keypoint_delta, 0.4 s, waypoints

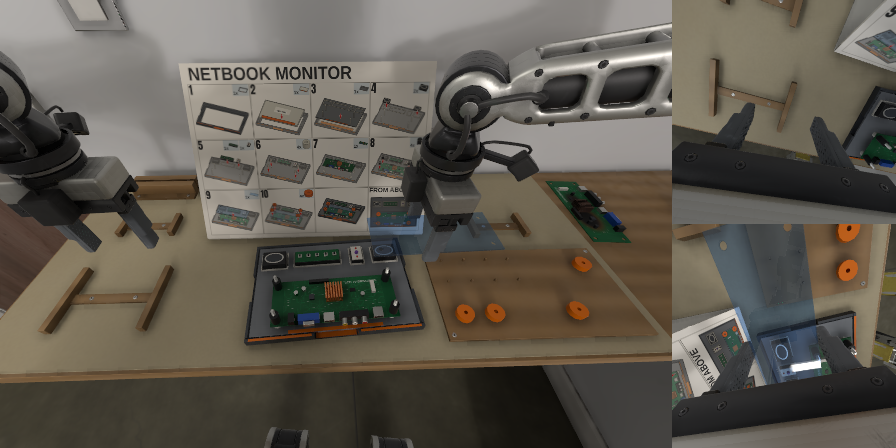R 135 312 274, 0 100 0, 6 0 -100, 77. L -305 291 240, 0 100 0, 100 0 8, 70. Base. Head 4 47. Camera 1255, 0 73 68, 100 0 0

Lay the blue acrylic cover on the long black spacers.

R388500442499501492501501507 L500500500 B500500500
